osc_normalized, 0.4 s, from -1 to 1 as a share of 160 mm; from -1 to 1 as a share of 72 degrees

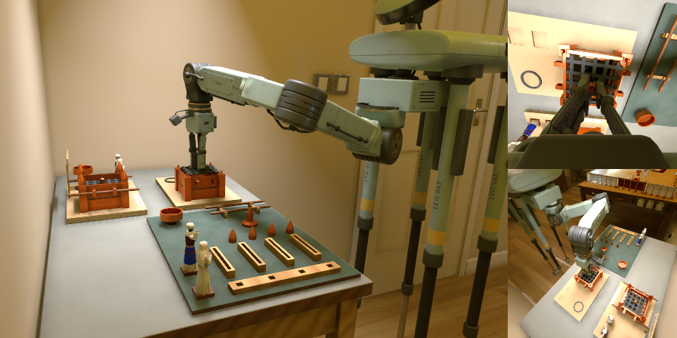R 668 -232 111, 0 0 -100, -11 99 0, 9. Base. Camera 1008 834 383, -42 -87 -25, -90 43 3

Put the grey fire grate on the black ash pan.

[-0.001, 0.000, -0.123, 0.000, 0.000, 0.004, 1.00, 0.000, 0.000, 0.000]
